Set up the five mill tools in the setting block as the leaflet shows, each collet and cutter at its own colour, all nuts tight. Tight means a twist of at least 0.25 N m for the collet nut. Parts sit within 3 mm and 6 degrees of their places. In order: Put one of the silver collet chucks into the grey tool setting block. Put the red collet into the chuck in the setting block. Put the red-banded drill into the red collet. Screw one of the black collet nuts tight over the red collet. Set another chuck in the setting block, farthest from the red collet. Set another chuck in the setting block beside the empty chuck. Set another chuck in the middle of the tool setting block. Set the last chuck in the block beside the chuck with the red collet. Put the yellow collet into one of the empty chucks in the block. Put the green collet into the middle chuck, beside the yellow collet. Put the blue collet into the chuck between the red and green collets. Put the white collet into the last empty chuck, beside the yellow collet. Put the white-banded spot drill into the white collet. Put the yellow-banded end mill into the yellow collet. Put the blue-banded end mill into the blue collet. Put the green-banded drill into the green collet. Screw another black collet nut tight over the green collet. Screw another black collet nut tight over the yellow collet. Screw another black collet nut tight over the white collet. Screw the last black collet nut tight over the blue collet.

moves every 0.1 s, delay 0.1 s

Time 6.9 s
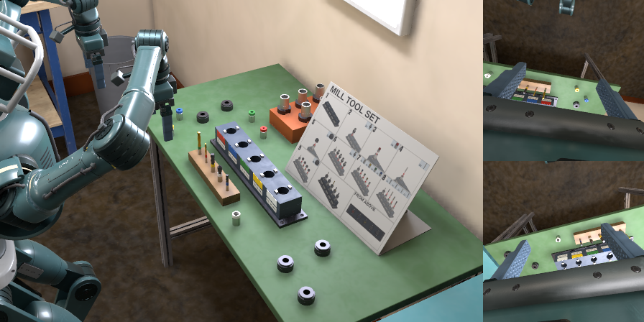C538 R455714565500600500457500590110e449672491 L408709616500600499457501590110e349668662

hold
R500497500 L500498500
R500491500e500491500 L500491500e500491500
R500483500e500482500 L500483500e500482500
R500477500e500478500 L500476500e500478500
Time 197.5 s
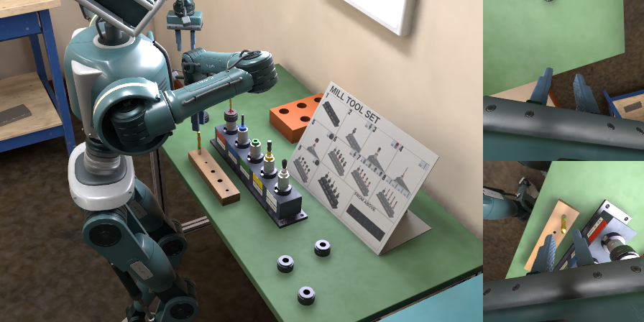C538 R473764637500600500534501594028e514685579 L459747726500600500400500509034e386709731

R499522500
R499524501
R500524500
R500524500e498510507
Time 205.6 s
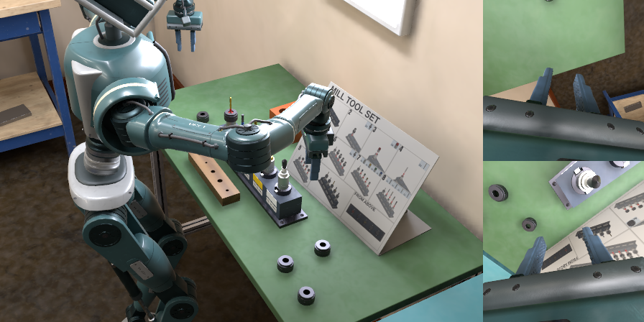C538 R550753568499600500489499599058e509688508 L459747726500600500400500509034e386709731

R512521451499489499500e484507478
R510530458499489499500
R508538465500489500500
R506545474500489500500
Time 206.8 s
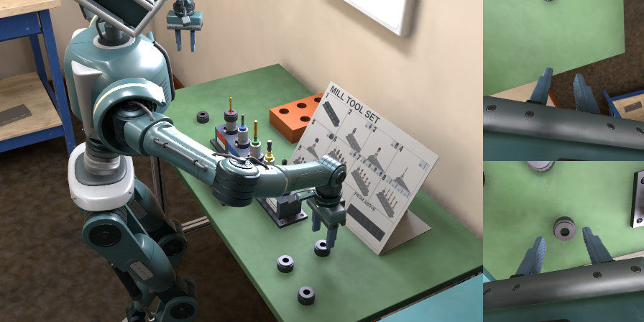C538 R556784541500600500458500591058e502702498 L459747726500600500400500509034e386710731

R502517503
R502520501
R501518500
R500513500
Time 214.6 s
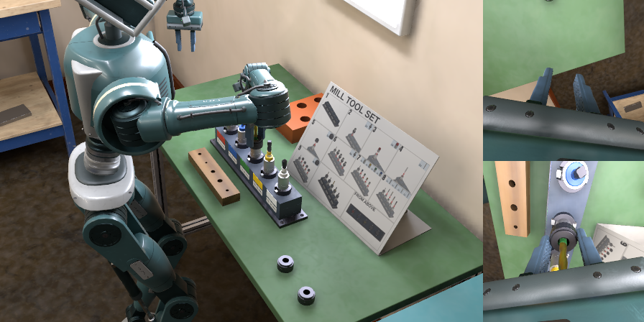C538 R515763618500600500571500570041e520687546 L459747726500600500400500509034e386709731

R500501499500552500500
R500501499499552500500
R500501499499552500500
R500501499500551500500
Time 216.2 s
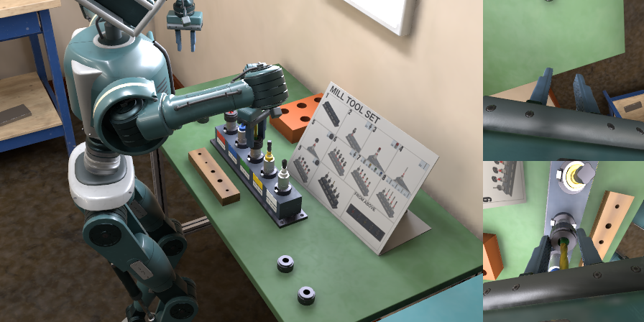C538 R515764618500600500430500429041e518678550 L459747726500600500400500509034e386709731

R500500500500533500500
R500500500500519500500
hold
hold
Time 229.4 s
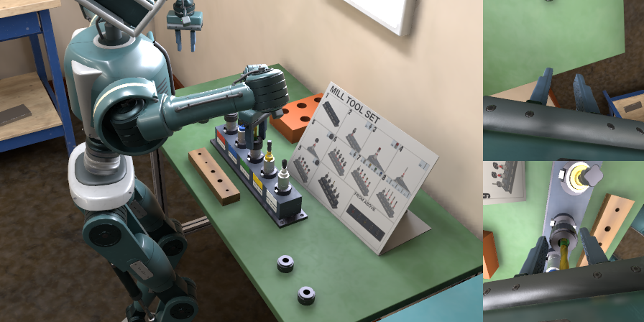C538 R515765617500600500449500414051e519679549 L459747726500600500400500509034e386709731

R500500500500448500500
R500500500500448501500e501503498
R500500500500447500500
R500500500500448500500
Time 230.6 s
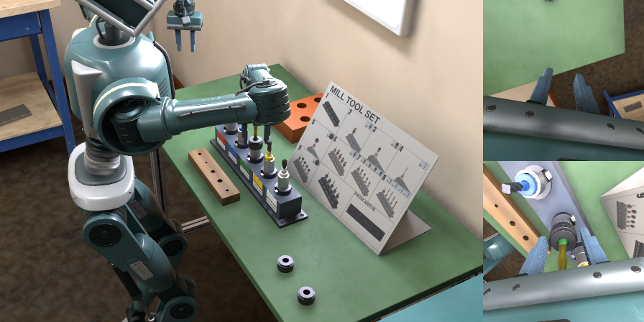C538 R514764618500600500597500526051e520686547 L459747726500600500400500509034e386709731

R501500500500448500500
R500500500500448500500
R499500500500448501500e500501500
R500500500500448501500
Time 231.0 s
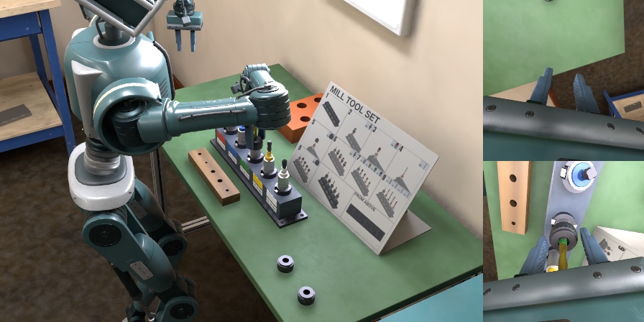C538 R515764617500600500550500587051e521688546 L459747726500600500400500509034e386709731

R500500500500448500500
R500501500500449500500
R500500500500448500500
R500500500500449500500
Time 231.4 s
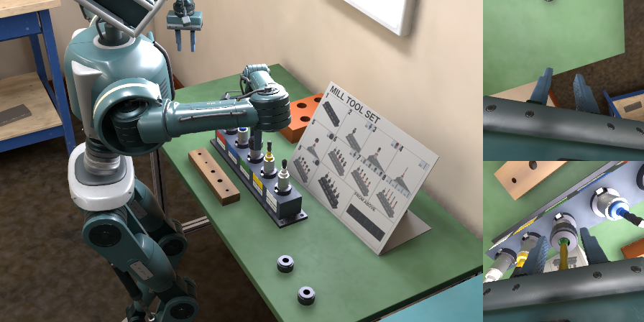C538 R515765617500600500474500597051e521690546 L459747726500600500400500509034e386710731

R500500500500457501500e500499501
R500500500500469501480
R500500500500494500500
R500501500500519500500
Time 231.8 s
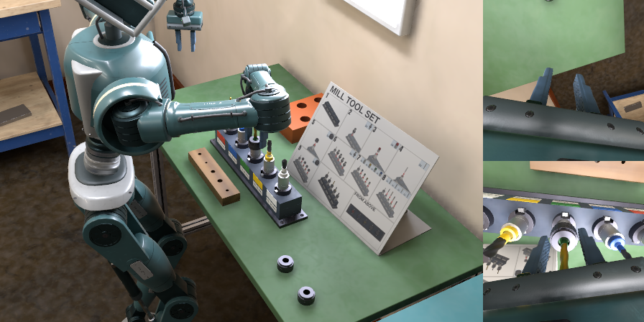C538 R515764618499600500427500569042e521690546 L459747726500600500400500509034e386709731

R501500500500537499500
R500500500500547499500
R500500500500551500500
R500500500500552500500
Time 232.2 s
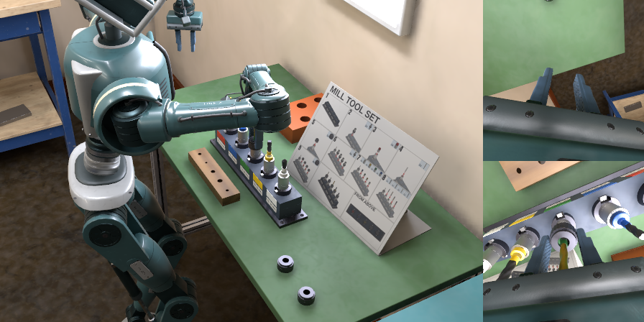C538 R514764618500600500476500597041e521690546 L459747726500600500400500509034e386709731

R501500499500551500500e499494502
R501500499500551500500
R501500499499552500500
R501500499499551499500
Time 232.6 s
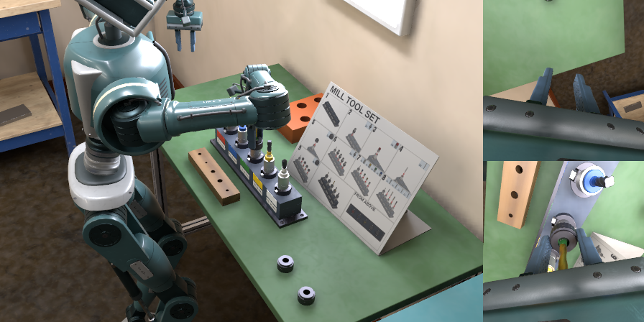C538 R514765618499600500551500586041e521688546 L459747726500600500400500509034e386709731

R500500499499550499500
R500500499499550500500
R500500499500551500500e499494502
R500500499500551500500
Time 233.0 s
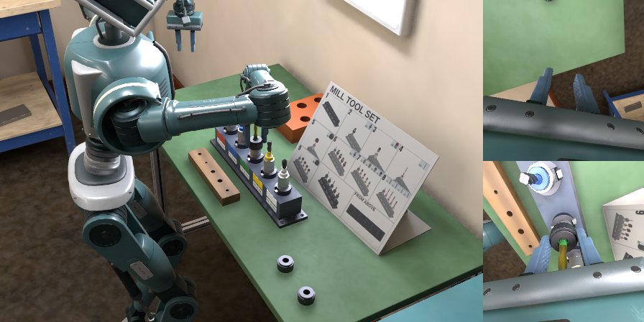C538 R515765618500600500596500526041e521687546 L459747726500600500400500509034e386709731

R500500499499551500500
R500500499499549500500
R500500499499543500500
R500500499499535500500
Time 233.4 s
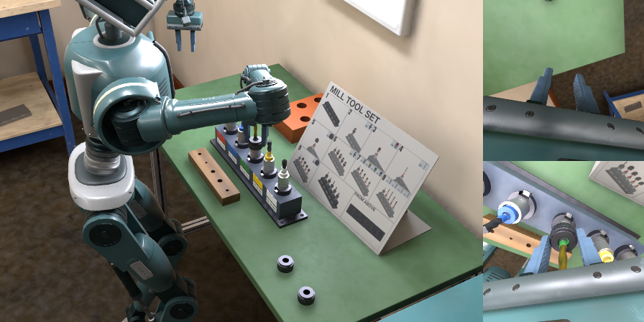C538 R515765618500600500589500454041e520686547 L459747726500600500400500509034e386709731

R500500499500526500500e499495502
R500500499500520500500
R500500499499519500500
R500500499499519500500
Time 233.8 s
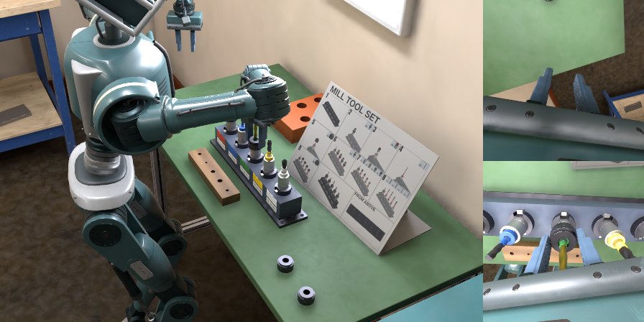C538 R515765618500600500565500424041e520684547 L459747726500600500400500509034e386709731

R500500499500518500500
R500500499500518499500
R500500499500519499500
R500500499499519500500
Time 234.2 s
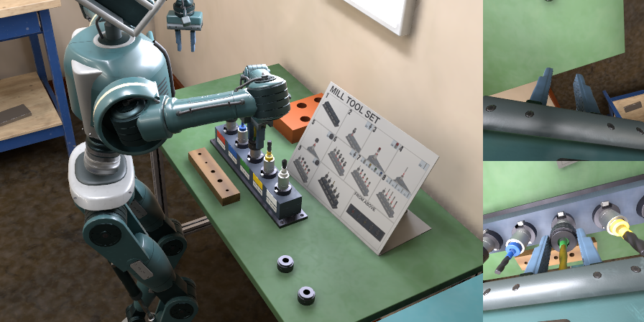C538 R515765618500600500543500410041e520683548 L459747726500600500400500509034e386709731

R500500499499515500500
R500500500500496500500
hold
hold
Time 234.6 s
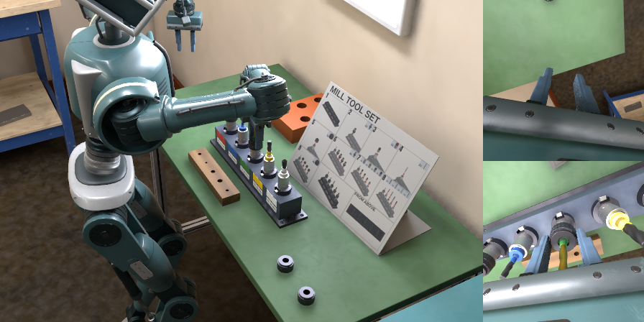C538 R515765618500600500536500407041e520683548 L459747726500600500400500509034e386709731

hold
hold
R500500500500499500514
hold
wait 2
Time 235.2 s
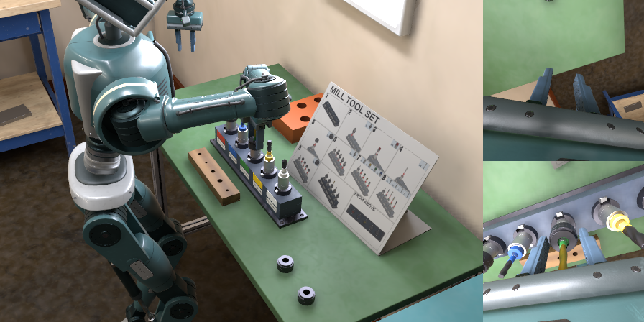C538 R515765618500600500537500407052e520683548 L459747726500600500400500509034e386709731

R500497500
R500489500
R500480500
R500471500
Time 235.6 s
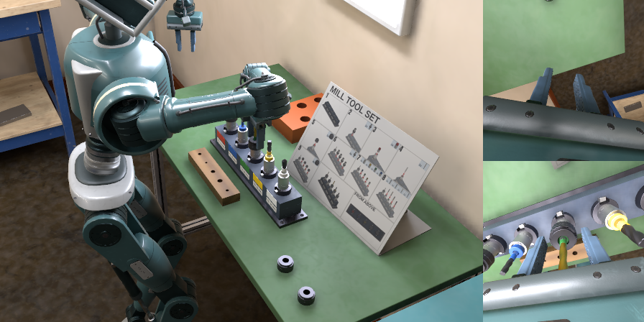C538 R515763618500600500538500407055e520682547 L459747726500600500400500509034e386709731

R500465500
R500463500
R499466497500498500504
R496474488500493500500
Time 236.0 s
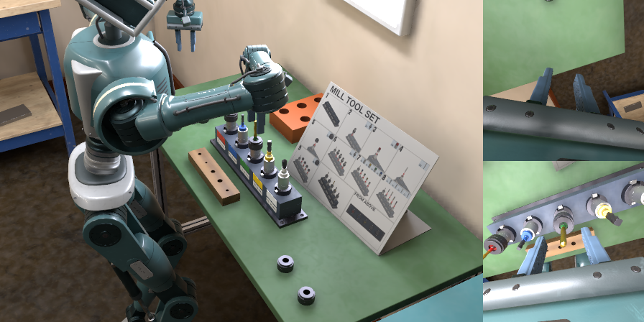C538 R514748618500600500538500407055e518676545 L459747726500600500400500509034e386709731

R493486477500487500500
R490499468500484500500
R490508464500483500500e494504466
R493514463500482500500e493507465
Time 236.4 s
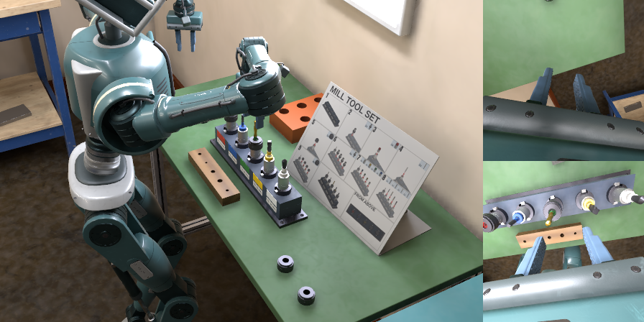C538 R512742609501600501553500415059e515673535 L459747726500600500400500509034e386709731

R497515464500482501500
R501516463499483501500
R504517463499483500500
R506517464500482500500
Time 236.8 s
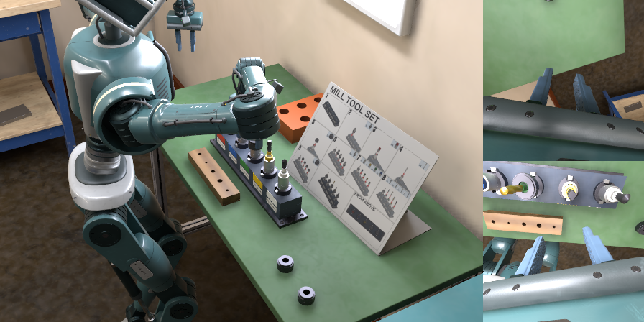C538 R510748593500600501573500432059e512678519 L459747726500600499400500509034e386709731

R508516464500482500500
R510516464499483500500
R511516464499483500500e481511472
R512516466500483500500
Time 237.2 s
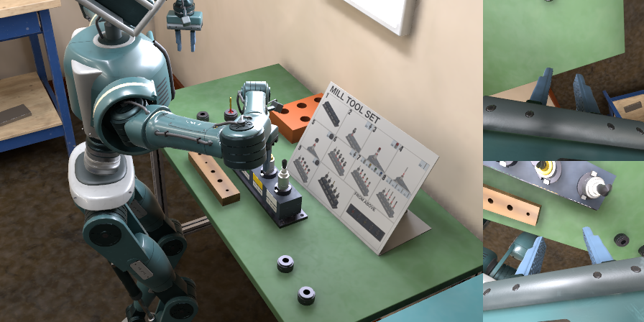C538 R513755577500600500589500454059e505685504 L459747726500600499400500509034e386709731

R513516466500482500500
R513516465500482500500
R513516466500483500500
R514516466500483499500
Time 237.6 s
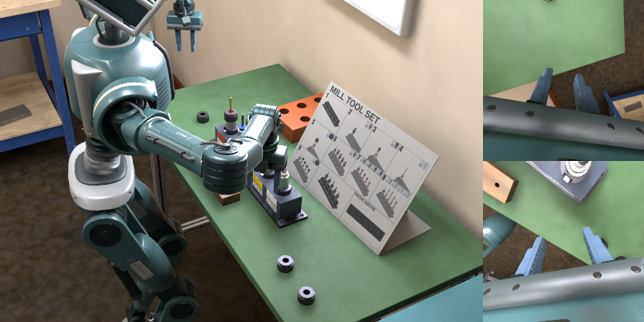C538 R519762562500600501598500479059e495690492 L459747726500600499400500509034e386709731

R513516466499482499500
R513517465499482500500
R513517466500483500500
R513518467500483500500
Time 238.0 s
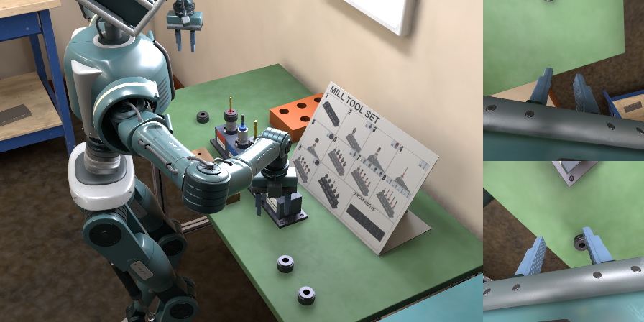C538 R525769547500600500600500505059e487695485 L459747726500600500400500509034e386709731

R513519469500482500500
R511521471500483500500e493503497
R510521475500485499500
R507518483500488499500
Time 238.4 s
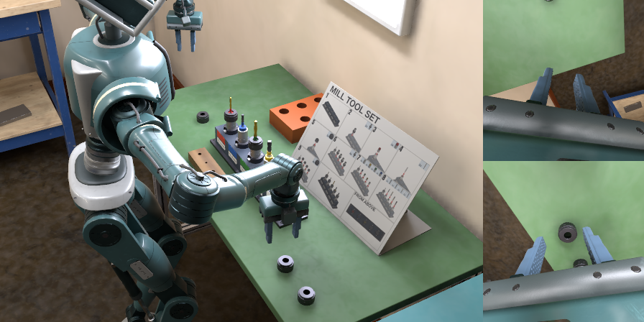C538 R530778533499600501595500531059e482698482 L459747726500600500400500509034e386709731

R503514491499492500500
R501507497
hold
R500500500
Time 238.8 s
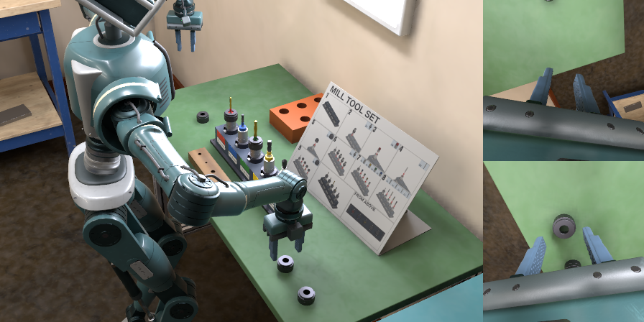C538 R532784528500600500590500543059e482699482 L459747726500600500400500509034e386709731

hold
R500503500
R500510501
R500517502
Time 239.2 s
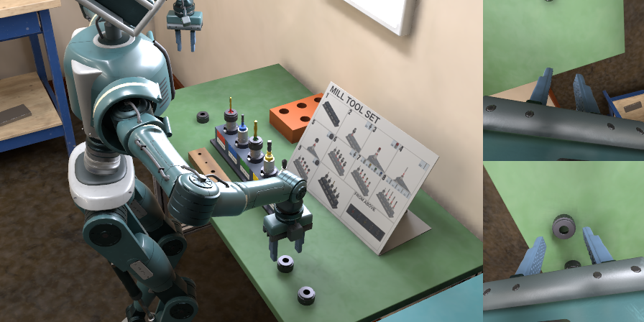C538 R532785528500600500591500542059e482699482 L459747726500600500400500509034e386709731

R500520502
R500517501
R500511500
R500505500
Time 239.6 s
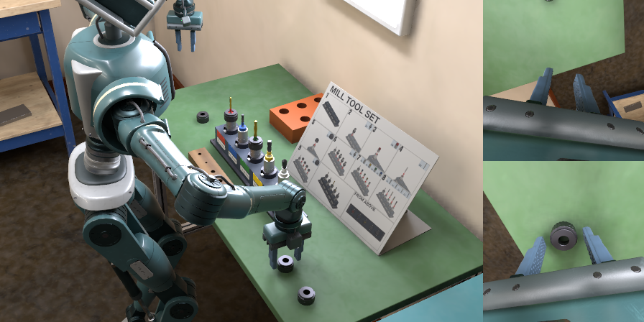C538 R532793529500600500591500542059e485700484 L459747726500600500400500509034e386709731

hold
hold
R500500500500500500472
hold
hold
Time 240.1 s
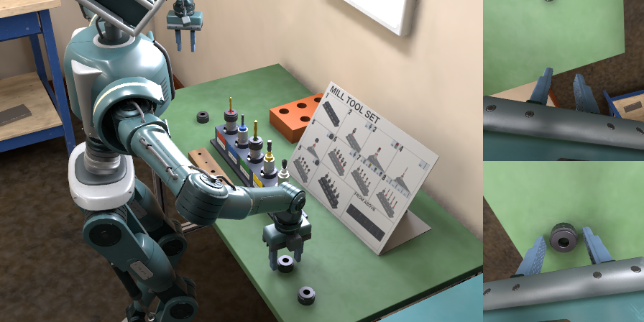C538 R532793529500600500591500542053e485701484 L459747726500600500400500509034e386709731

hold
hold
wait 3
R500497500
R500493501501498500500
